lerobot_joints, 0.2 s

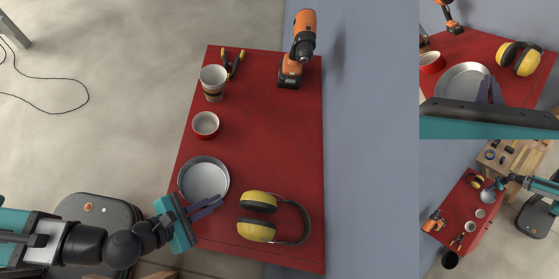R joints 85 80 33 50 -44 128, 250 -702 28, 58 -59 -56, -79 -59 -19, 6. Torso joints 654. Camera 130 -739 671, 42 13 -90, 19 -98 -5
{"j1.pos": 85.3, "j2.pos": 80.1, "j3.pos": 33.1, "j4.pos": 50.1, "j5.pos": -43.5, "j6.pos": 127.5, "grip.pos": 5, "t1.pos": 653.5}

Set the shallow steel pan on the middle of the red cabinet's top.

{"j1.pos": 85.3, "j2.pos": 80.5, "j3.pos": 32.3, "j4.pos": 49.8, "j5.pos": -43.9, "j6.pos": 128.0, "grip.pos": 0, "t1.pos": 653.6}
